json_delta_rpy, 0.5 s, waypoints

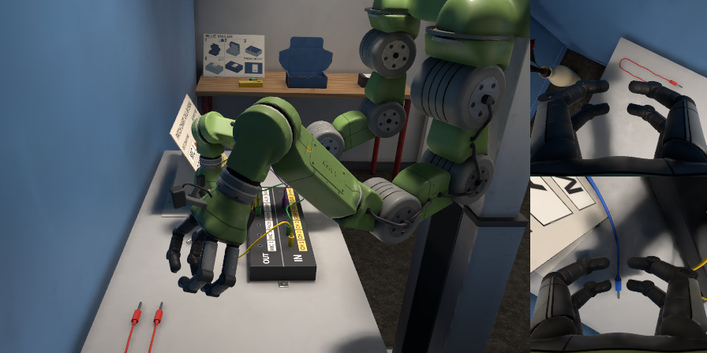R 528 -157 50, 0 0 -100, -80 60 0, 21, tips 19 -18 130, 18 19 130, -18 18 131, -18 -18 130. L 528 402 259, 45 20 -87, 41 -91 0, 23, tips 18 20 130, 18 -20 130, -18 -20 131, -18 20 131. Base. Camera 452 921 678, -6 -90 -43, -100 5 3

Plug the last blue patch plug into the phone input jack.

{"right": {"position": {"x": 13.5, "y": 15.5, "z": -45.8}, "rotation": {"roll": 0.2, "pitch": -0.3, "yaw": -3.1}, "grip": 0.08, "thumb": {"thumb_x": -0.5, "thumb_y": 3.7, "thumb_z": -0.6}, "index": {"index_x": 0.0, "index_y": -5.2, "index_z": -2.0}, "middle": {"middle_x": 0.0, "middle_y": -5.1, "middle_z": -2.0}, "ring": {"ring_x": 0.0, "ring_y": 4.6, "ring_z": -2.0}}, "left": {"position": {"x": 0.1, "y": 0.0, "z": -0.1}, "index": {"index_x": 0.0, "index_y": -0.3, "index_z": 0.1}, "middle": {"middle_x": 0.0, "middle_y": -0.3, "middle_z": 0.0}, "ring": {"ring_x": 0.0, "ring_y": 0.2, "ring_z": 0.0}}, "base": {"forward": 0.1, "left": -0.1, "turn_left": 0.0}}
